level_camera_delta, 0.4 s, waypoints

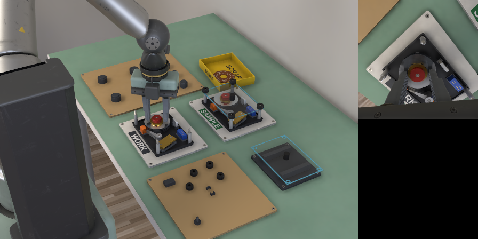R -69 808 1093, 0 100 -1, 99 0 -16, 35. Base. Camera 1657, -1 60 80, 100 2 0

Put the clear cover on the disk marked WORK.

R560461472500445500488 B500500500
